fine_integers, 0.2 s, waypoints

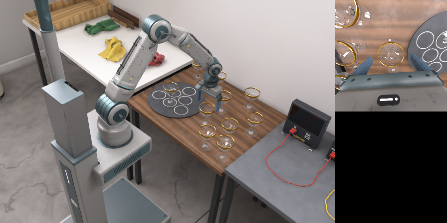R 525 -168 136, 0 0 -100, 0 100 0, 110. Base. Camera -602 -916 1220, 56 51 -65, 69 -73 3
52472,-16819,13569,-42,31407,59,11000,0,0,0

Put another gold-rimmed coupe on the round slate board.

52480,-16817,11659,-42,31418,63,11000,1,0,0
